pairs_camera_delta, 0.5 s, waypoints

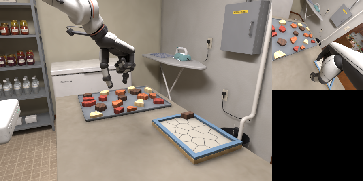R -72 -38 783, 10 97 23, 64 -24 73, 38, tips 22 24 176, 22 105 178, 9 61 105, -14 57 93, -30 55 84. Base. Camera 1283, -2 -95 -32

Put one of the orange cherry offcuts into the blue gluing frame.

position x=+73 y=+11 z=+189 rotation rx=-1.9 ry=-18.1 rz=-11.9 grip=-6 thumb thumb_x=+0 thumb_y=+5 thumb_z=+0 index index_x=-1 index_y=+0 index_z=+0 middle middle_x=+0 middle_y=+0 middle_z=+0 ring ring_x=-1 ring_y=+0 ring_z=+1 little little_x=+0 little_y=+1 little_z=+0 | base forward=+0 left=+0 turn_left=+0.0
